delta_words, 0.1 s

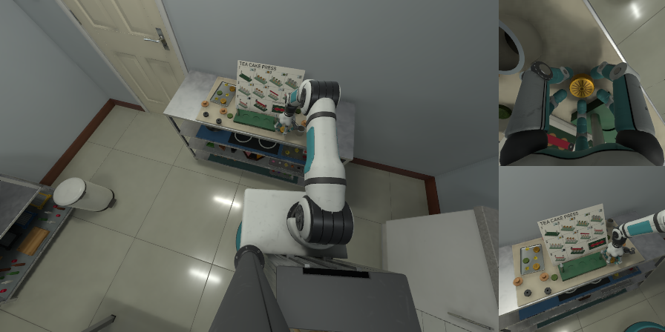R 234 925 682, 0 100 0, -92 0 38, 54, tips 0 -36 147, 34 -11 146, 21 28 146, -21 28 146, -34 -11 146. Base. Camera 962, 0 92 40, 100 0 0

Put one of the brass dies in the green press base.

R down 1 open 1t500500500i500500500m500500500r500500500l500500500
